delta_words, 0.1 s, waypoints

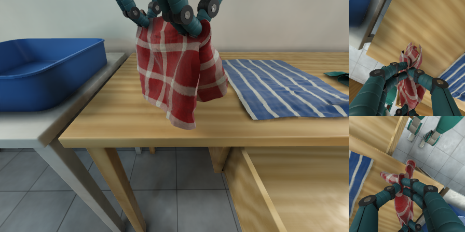R 14 14 195, -1 100 -1, -85 -1 -53, 0, tips 0 -20 144, 12 -3 144, -12 -3 145. L -53 15 302, 1 100 0, 85 -1 53, 0, tips 0 10 144, 12 -6 145, -12 -5 145. Base. Head 0 38. Camera 971, 0 61 79, 100 0 0

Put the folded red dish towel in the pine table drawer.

R right 14 near 29 ccw 17t500514495i500493496m500491495 L left 13 down 1 near 52 ccw 17t500487494i500508497m500508496 B500500500 E499497
